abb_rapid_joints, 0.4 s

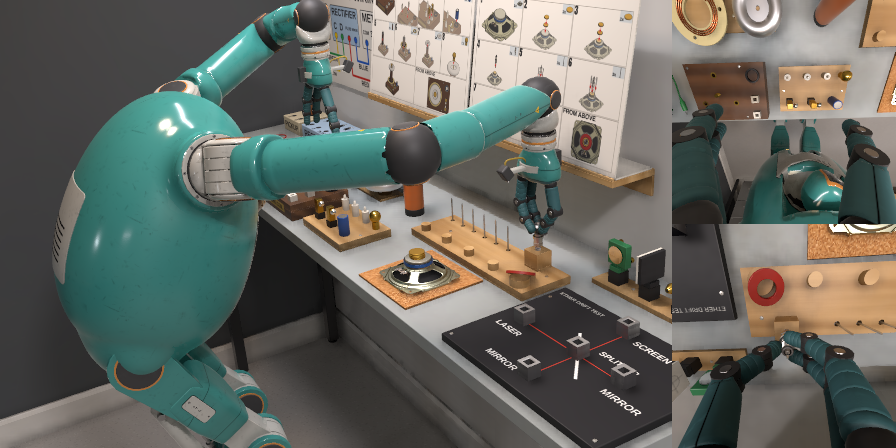R joints 104 78 -72 76 97 -92 -73, 582 -390 921, 0 0 -100, -10 100 0, 2, tips 0 -10 146, 12 8 147, -12 11 147. L joints 124 60 -60 121 -63 101 3, 361 90 1043, -1 0 -100, 0 -100 0, 126, tips 0 75 145, 12 -74 147, -12 -74 147. Torso joints 396. Base. Camera -201 -1517 1527, 31 87 -39, 92 -37 -10
T_ROB_R: MoveAbsJ [104.4,77.9,-72.3,75.8,97.5,-92.2,-73.2], vmax, fine, tool0;
T_ROB_R: g_MoveTo 2.2;
T_ROB_R: Set_thumb [0.0,-10.1,145.7];
T_ROB_R: Set_index [11.5,7.8,146.8];
T_ROB_R: Set_middle [-11.5,10.6,147.1];
T_ROB_L: MoveAbsJ [124.4,60.4,-59.8,120.6,-62.7,101.1,3.2], vmax, fine, tool0;
T_ROB_L: g_MoveTo 126.1;
T_ROB_L: Set_thumb [0.0,75.1,145.4];
T_ROB_L: Set_index [11.5,-74.1,146.5];
T_ROB_L: Set_middle [-11.5,-74.1,146.5];
Set_torso [395.6];
Set_base [0.0,0.0,0.0];

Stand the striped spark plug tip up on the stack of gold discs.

T_ROB_R: MoveAbsJ [106.5,77.9,-71.3,74.7,97.7,-95.2,-73.5], vmax, fine, tool0;
T_ROB_R: g_MoveTo 0.0;
T_ROB_R: Set_thumb [0.0,-5.2,143.6];
T_ROB_R: Set_index [11.5,4.5,145.8];
T_ROB_R: Set_middle [-11.5,4.7,145.1];
